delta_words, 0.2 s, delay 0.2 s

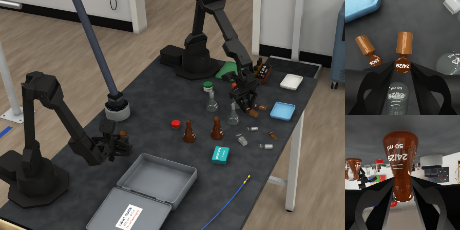R -253 1128 1449, 37 26 89, -92 0 38, 24. L 218 1185 1661, 5 99 -8, -75 -2 -67, 25. Camera 1204, -4 58 81, 100 7 0

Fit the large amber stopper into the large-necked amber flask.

R right 4 up 49 away 3 ccw 1 tipleft 1 close 10 L left 13 up 68 near 2 tipnear 4 ccw 5 tipleft 3 close 10
